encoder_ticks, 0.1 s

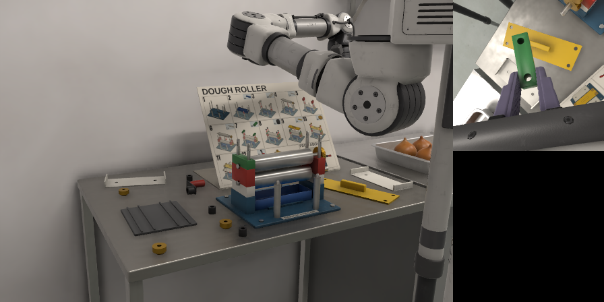R joints 28 107 86 94 -129 -100 -41, 308 -441 225, -22 31 -92, 97 13 -19, 21. Torso joints 687. Base. Camera 266 776 400, 30 -92 -25, -95 -31 0
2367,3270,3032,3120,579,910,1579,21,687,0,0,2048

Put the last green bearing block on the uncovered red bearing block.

2255,3281,3043,3163,467,892,1440,0,686,0,0,2048
